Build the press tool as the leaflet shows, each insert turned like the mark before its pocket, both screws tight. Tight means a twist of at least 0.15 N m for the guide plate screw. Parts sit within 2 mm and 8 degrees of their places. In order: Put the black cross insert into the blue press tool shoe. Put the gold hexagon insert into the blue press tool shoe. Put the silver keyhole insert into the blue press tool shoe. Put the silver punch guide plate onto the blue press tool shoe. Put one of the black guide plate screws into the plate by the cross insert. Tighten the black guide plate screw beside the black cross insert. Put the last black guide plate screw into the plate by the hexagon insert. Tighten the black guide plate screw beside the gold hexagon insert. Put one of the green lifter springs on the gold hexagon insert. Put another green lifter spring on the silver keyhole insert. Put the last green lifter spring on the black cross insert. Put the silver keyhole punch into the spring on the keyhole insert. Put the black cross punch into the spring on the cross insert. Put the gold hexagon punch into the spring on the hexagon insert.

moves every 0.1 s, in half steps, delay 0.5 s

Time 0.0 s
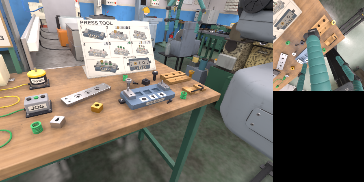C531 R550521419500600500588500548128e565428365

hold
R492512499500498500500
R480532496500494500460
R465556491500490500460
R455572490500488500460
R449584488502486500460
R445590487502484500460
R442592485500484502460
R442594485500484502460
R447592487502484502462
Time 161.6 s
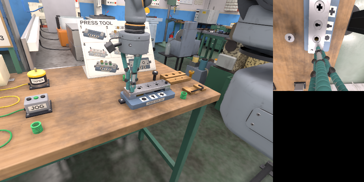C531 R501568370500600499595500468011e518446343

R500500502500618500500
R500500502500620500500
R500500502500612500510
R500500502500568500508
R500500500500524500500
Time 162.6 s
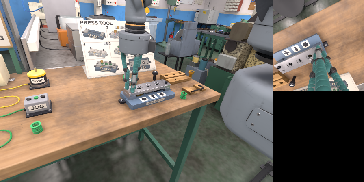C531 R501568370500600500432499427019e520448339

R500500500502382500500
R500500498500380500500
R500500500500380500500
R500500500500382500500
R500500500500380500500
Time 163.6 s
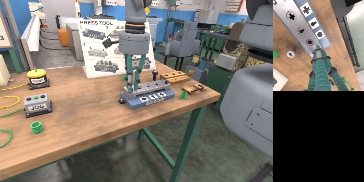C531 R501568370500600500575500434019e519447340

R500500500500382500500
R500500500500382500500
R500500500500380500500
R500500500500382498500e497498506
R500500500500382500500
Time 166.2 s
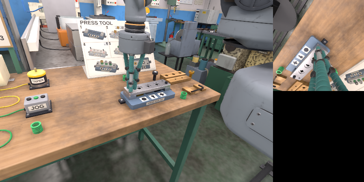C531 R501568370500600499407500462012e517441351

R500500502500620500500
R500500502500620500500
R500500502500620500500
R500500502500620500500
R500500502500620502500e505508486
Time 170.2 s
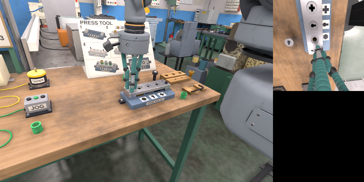C531 R501568370500600501597500474019e518446342

R500500502500380500500
R502500500500382500500
R500500500500382500500
R500500500500380500500
R500500500500382500500
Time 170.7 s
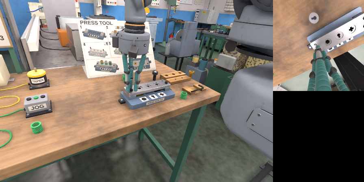C531 R501568370500600500565500576019e518444344

R500500500500382500500
R500500500500382500500
R500500500500380500500
R500500502500380500500e500498504
R500500500500380500500
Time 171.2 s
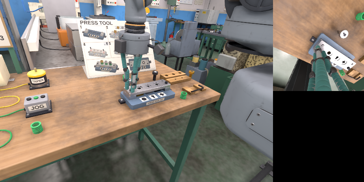C531 R501568370500600500460500591019e518443347

R500498498502388500481
R500500500502432500500
R500500502500478500500
hold
R500500500500500500500
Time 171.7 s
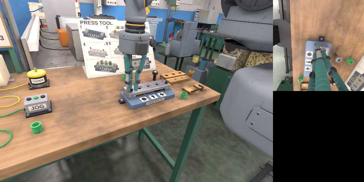C531 R501568370500600500400500503019e518441350

hold
hold
hold
R500500502500550500500
R500500502500600500500
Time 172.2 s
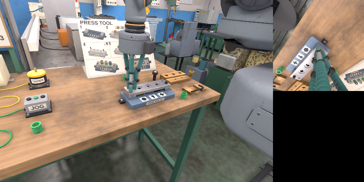C531 R501568370500600500407500462011e517441351

R500500500500618500500
R500500500500618500500
R500500502498618500500
R500500502498618500500
R500500502500618500500
R500500500502620500500
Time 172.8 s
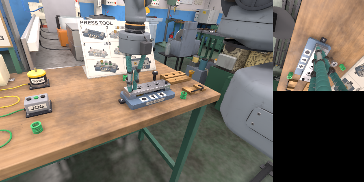C531 R501568370500600500400500509010e517441349

R500500500500618500500e503510484
R500500502500620502500
R500500500500620502500
R500500502500620500500
R500500502500618500500
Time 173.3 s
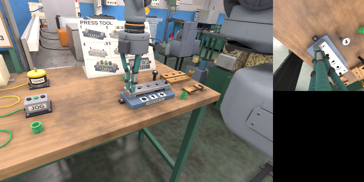C531 R501568370500600500465500594010e517443347

R500500502500618500500
R500500502500620500500
R500500502500618500500
R500500500502620500500
R500500500502618500500
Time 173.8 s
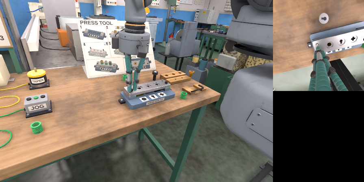C531 R501568370500600499570500572010e518444344

R500500502500618500500
R500500502500620500500e505512484
R500500502500620500500
R500500500502618500500
R500500502502618500500
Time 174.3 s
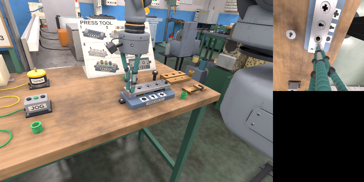C531 R501568370500600500598500479010e518446342

R500500502500620500500
R500500502500620500500
R500500502500612500500
R500500500500570500500
R500500500500464500500
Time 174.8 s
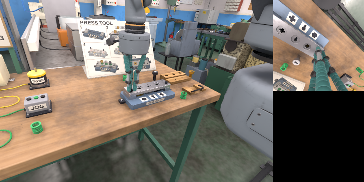C531 R501568370500600500524500403010e519448340

hold
hold
hold
hold
R500500502500502500510
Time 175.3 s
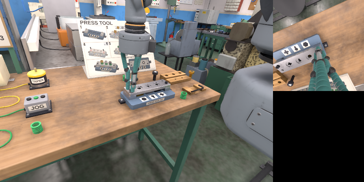C531 R501568370500600500434500425012e520449338

hold
R500500500500500500500
hold
hold
R500500500
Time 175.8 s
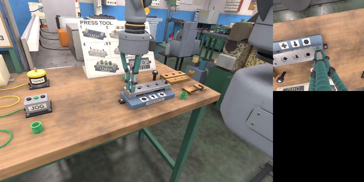C531 R501568370500600500454499411011e520448339

hold
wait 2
R494486495500496500500
R483474489500492500514
R464472477500480500500
R443480463500468500500
